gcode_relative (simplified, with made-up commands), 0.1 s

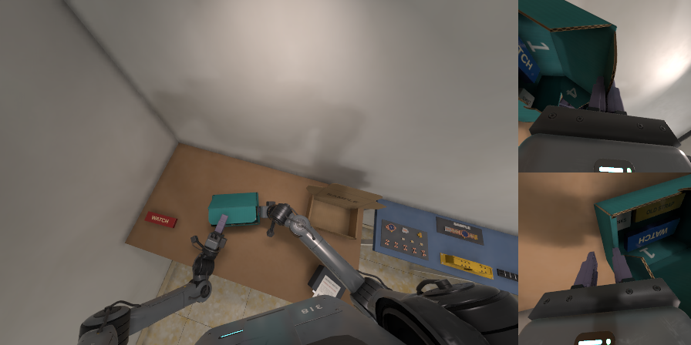R 348 -70 85, 31 25 -92, 17 94 31, 30. L 341 108 191, 80 -58 12, -13 3 99, 7. Base. Camera 214 -14 968, 35 -9 -93, -24 -97 0

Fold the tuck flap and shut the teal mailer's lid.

T1 G91 G1 X0.0 Y0.0 Z0.0 A0.0 B0.0 C0.0 S29.6
T2 G91 G1 X3.5 Y-0.6 Z-0.7 A-0.8 B-4.1 C-0.1 S0.4
